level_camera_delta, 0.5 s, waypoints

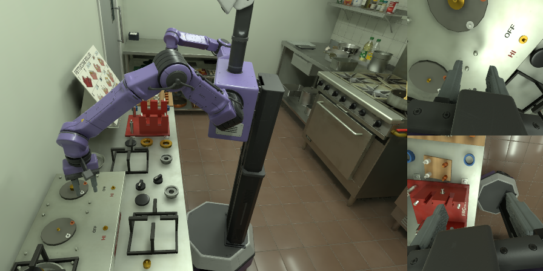R -142 523 1410, 0 100 0, 91 0 42, 94. L -331 637 594, 0 100 0, 90 0 43, 40. Base. Camera 771, 5 55 83, 100 -9 0

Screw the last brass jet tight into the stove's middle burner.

R500500500 L556517457500427499500 B500500500
